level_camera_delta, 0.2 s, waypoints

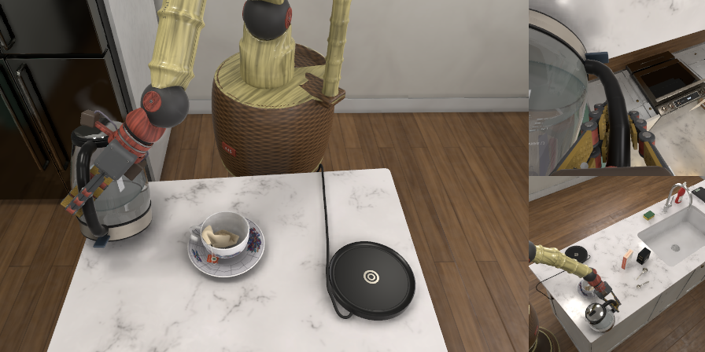R -364 617 531, -70 66 -27, 1 -37 -93, 18. Camera 788, 0 71 71, 100 0 0

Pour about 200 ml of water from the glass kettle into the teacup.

R500484517490500499482
